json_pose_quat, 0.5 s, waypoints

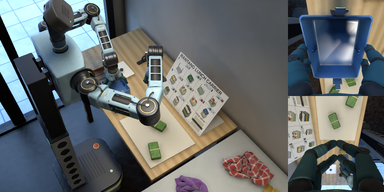R 408 -235 1148, 0 0 -100, -100 -1 0, 0, tips 19 -5 130, 19 8 131, -19 10 130, -19 -4 130. L 309 14 964, 5 0 -100, 100 1 5, 112, tips 19 66 130, 19 -66 130, -19 -66 130, -19 66 130. Base. Camera -182 -1055 2312, 34 53 -78, 84 -54 0
{"right": {"position": [0.408, -0.235, 1.148], "rotation": [0.000, 0.710, -0.704, -0.002], "gripper": 0.000, "thumb": [0.019, -0.005, 0.130], "index": [0.019, 0.008, 0.131], "middle": [-0.019, 0.010, 0.130], "ring": [-0.019, -0.004, 0.130]}, "left": {"position": [0.309, 0.014, 0.964], "rotation": [0.016, 0.705, 0.709, 0.017], "gripper": 0.112, "thumb": [0.019, 0.066, 0.130], "index": [0.019, -0.066, 0.130], "middle": [-0.019, -0.066, 0.130], "ring": [-0.019, 0.066, 0.130]}, "base": [0.000, 0.000, 0.000]}

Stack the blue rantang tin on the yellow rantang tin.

{"right": {"position": [0.408, -0.236, 1.148], "gripper": 0.001, "thumb": [0.019, -0.003, 0.129], "index": [0.019, 0.004, 0.129], "middle": [-0.019, 0.009, 0.129], "ring": [-0.019, -0.002, 0.129]}, "left": {"position": [0.314, 0.013, 0.960], "rotation": [-0.001, 0.705, 0.709, 0.000], "gripper": 0.101, "thumb": [0.019, 0.052, 0.134], "index": [0.019, -0.043, 0.135], "middle": [-0.019, -0.044, 0.135], "ring": [-0.019, 0.045, 0.135]}}
